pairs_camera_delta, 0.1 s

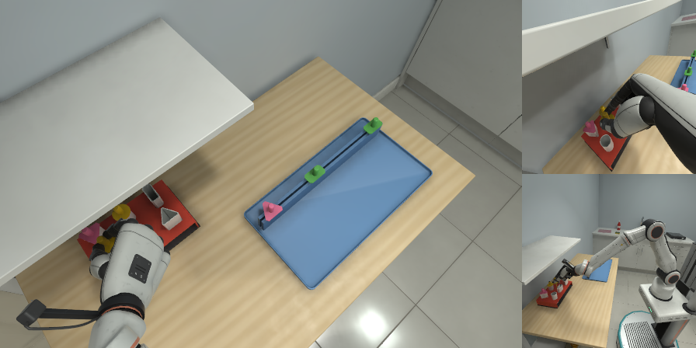R -307 134 653, -66 2 75, 44 -80 41, 1, tips 22 50 177, 22 82 178, 9 64 91, -15 60 82, -31 59 74. Base. Camera 839, -2 -46 -89

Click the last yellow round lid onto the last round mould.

position x=-26 y=+16 z=+6 rotation rx=+0.1 ry=-1.3 rz=-1.3 grip=-1 thumb thumb_x=+1 thumb_y=+7 thumb_z=-2 index index_x=+1 index_y=-6 index_z=-2 middle middle_x=+0 middle_y=+0 middle_z=+0 ring ring_x=+0 ring_y=+0 ring_z=+0 little little_x=+1 little_y=+0 little_z=+0 | base forward=+0 left=+0 turn_left=+0.0
